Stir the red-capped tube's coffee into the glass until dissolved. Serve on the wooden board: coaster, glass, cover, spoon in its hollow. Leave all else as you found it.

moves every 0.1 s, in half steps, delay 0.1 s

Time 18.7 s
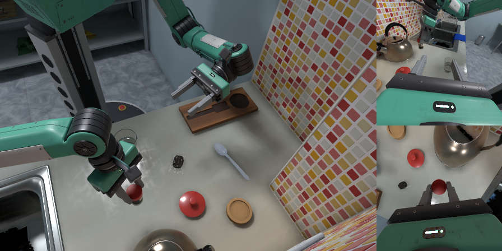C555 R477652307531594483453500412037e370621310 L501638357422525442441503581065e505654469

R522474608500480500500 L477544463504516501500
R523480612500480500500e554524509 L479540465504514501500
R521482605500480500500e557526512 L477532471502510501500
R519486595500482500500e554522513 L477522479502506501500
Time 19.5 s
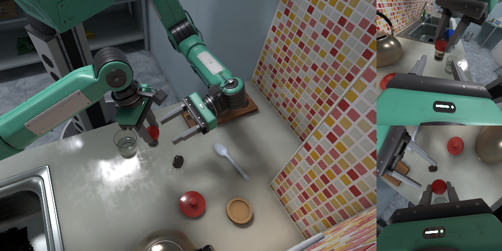C555 R484646341533594490473499404037e386627312 L493649346416526453451500587065e502650456

R499498504
hold
hold
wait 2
L484502500
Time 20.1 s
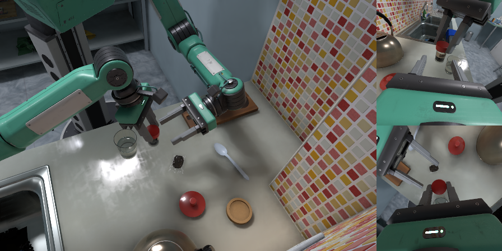C555 R484646341533594490473500404037e386627312 L493649346416526453451500587065e502650456

L467508493
L456512486
L457512484
L463510485e475506485
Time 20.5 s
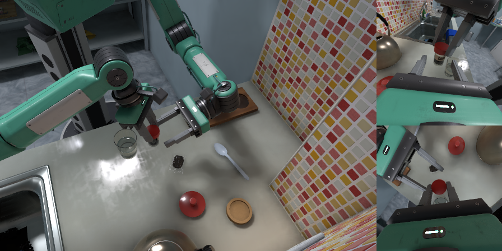C555 R484646341533594490473500404037e386627312 L486652344416526453451500587065e499651455

L470506488
L483502493
hold
hold
